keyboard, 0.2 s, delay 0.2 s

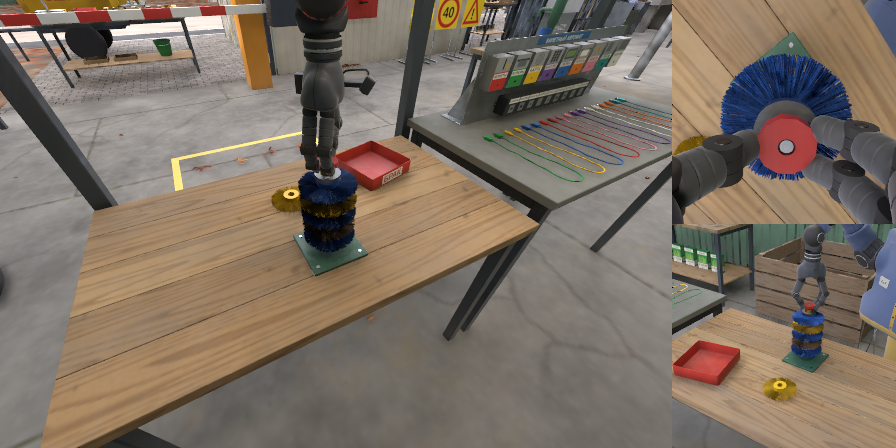R -19 276 493, 0 100 0, -25 0 -97, 31, tips 0 -27 176, 15 28 177, -15 24 177. Camera 535, 0 68 73, 100 0 0

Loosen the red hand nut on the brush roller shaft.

> q21 x15
